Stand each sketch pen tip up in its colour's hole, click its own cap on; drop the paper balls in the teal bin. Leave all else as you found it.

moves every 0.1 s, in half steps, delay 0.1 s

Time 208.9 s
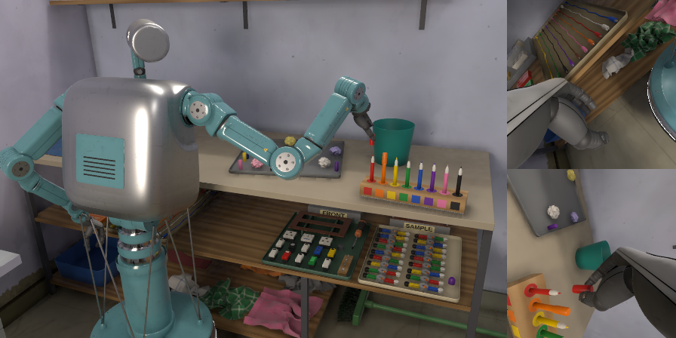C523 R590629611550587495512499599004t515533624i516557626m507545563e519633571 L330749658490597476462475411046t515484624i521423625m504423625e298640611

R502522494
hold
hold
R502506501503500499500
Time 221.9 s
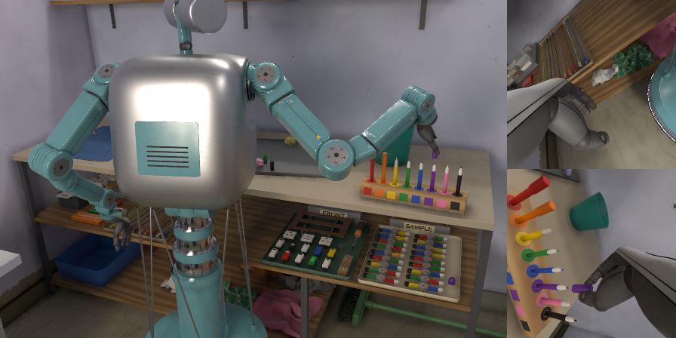C523 R632632587550587493515499599003t516533624i517557626m506545563e549621544 L370728623495597475481474405046t515484624i521423625m504423625e349623565

hold
hold
R502506501500498500500
R502510501503498499500
R502516501
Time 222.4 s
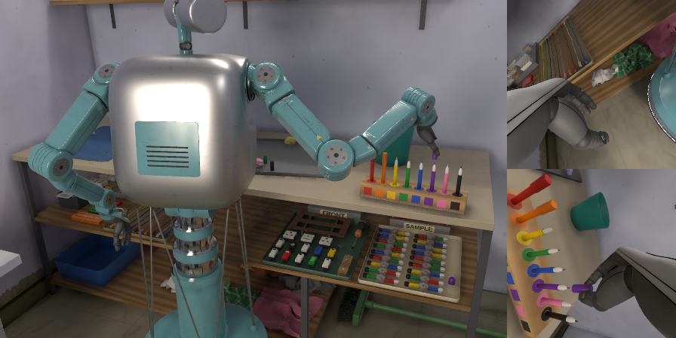C523 R632633588550586493514499599003t516533624i517557626m506545563e549622544 L370728623495597475481474405046t515484624i521423625m504423625e349623565

R502518501
R500520500
R500522500t501507498i501492497
R500522500t500502499i500497499
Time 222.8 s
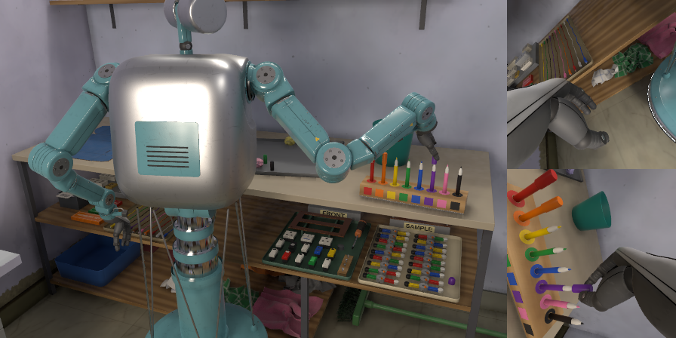C523 R632637588550586494514498599003t516533624i517557626m506545563e548623544 L370728623495597475481474405046t515484624i521423625m504423625e349623565

R500520500t500499500i500501500
R500516500t500499500i500501500
R500510500t500499500i500502500
Rt500498500i500502500
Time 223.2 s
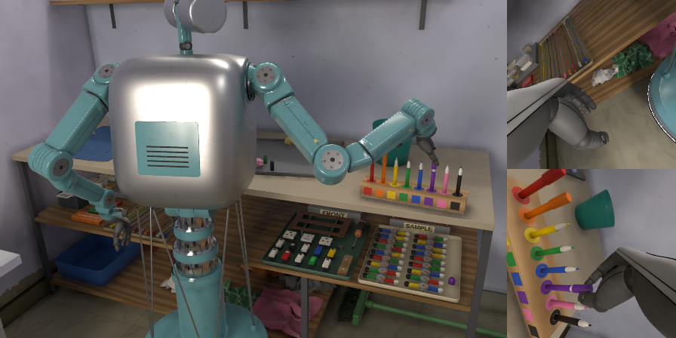C523 R632641588550586494514498599006t516530624i516558626m506545563e546625545 L370728623495597475481474405046t515484624i521423625m504423625e349623565

Rt500495500i499507500m500500502
hold
Rt499498500m500499507
Rt499501500m500499504
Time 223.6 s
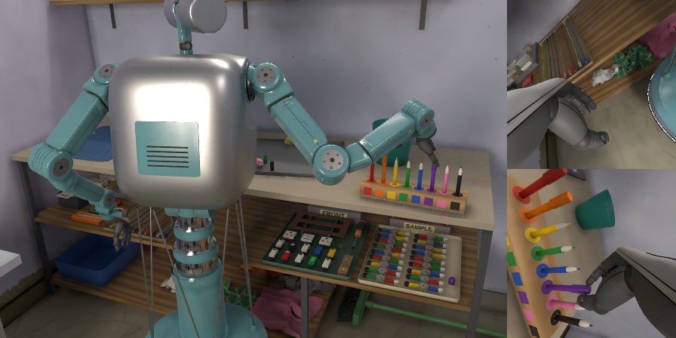C523 R632641588550586494514498599013t516526624i516564626m506545565e546625545 L370728623495597475481474405046t515484624i521423625m504423625e349623565

Rm500499507
R500496500t500499500i500503499m500500505
R499476502t500498500m500500505
R496452502500496500500
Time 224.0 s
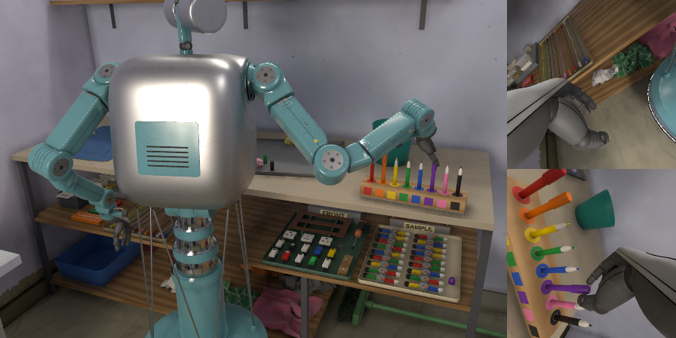C523 R632641588550586494514498599013t515527624i516567625m506543572e546625545 L370728623495597475481474405046t515484624i521423625m504423625e349623565

R482434510500486500500
R465428519499474502500
R446442533499466502500
R430464542500464500500
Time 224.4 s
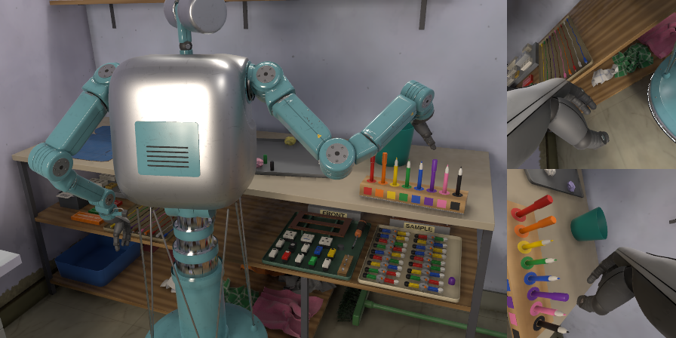C523 R627627591550587501501499600016t515525624i516568625m506543574e550620543 L370728623495597475481474405046t515484624i521423625m504423625e349623565

R424484545500464500500
R424496545500464500500
R427506545499462502500
R429510544501462503500
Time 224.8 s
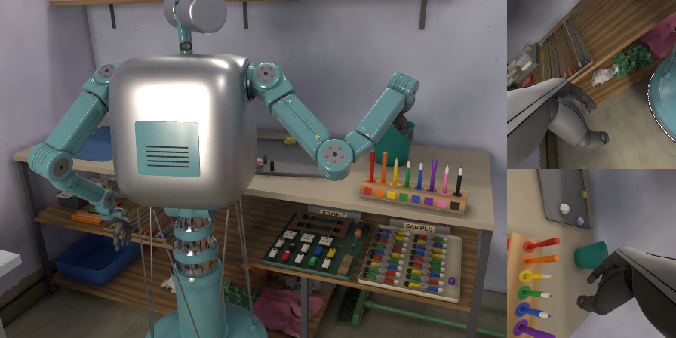C523 R611623601549586513474499597016t515525624i516568625m506543574e549620542 L370728623495597475481474405046t515484624i521423625m504423625e349623565

R432512543502462501500
R433512542502464501500
R434514540500464500500
R435514538499462502500
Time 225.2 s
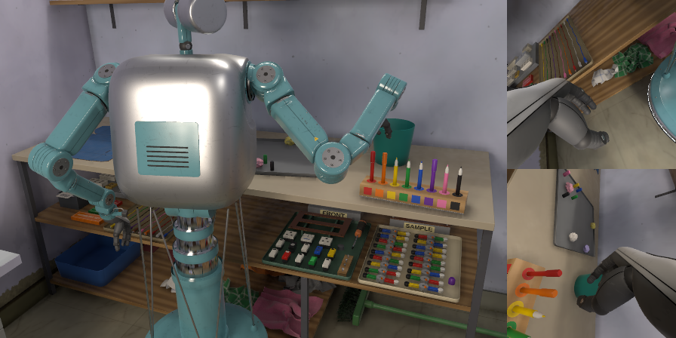C523 R596626611543586526449499586016t515525624i516568625m506544574e547623542 L370728623495597475481474405046t515484624i521423625m504423625e349623565

R437514539499462502500
R439514540500464500500
R440516539502464501500
R440516539502464501500
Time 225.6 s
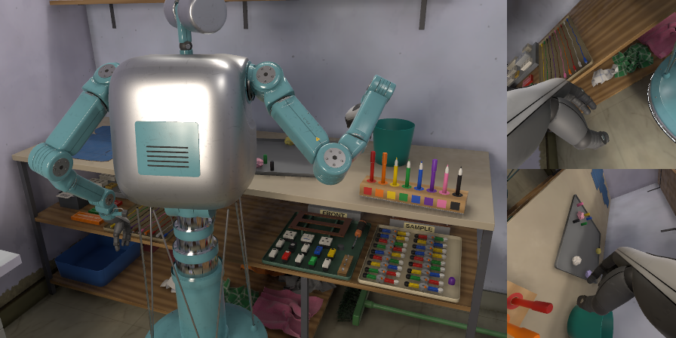C523 R582629620534587537427500569016t515525624i516568625m506544574e547624544 L370728623495597475481474405046t515484624i521423625m504423625e349623565

R440516539500464500500
R438516537499462502500
R440514539499462502500
R440514539500464500500
